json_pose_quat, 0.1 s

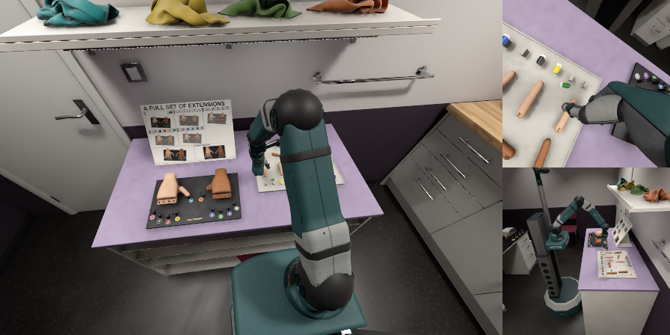R 575 33 56, 58 -18 -80, -76 24 -60, 0, tips 56 42 118, 21 47 122, 6 40 64. Base. Head -9 52. Camera 15 162 781, 61 -9 -78, -15 -99 0
{"arm": {"position": [0.575, 0.033, 0.056], "rotation": [0.189, -0.563, 0.763, -0.256], "gripper": 0.000, "thumb": [0.056, 0.042, 0.118], "index": [0.021, 0.047, 0.122], "middle": [0.006, 0.040, 0.064]}, "base": [0.000, 0.000, 0.000], "head": [-0.151, 0.902]}

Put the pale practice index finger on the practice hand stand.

{"arm": {"position": [0.577, 0.029, 0.051]}, "head": [-0.148, 0.901]}
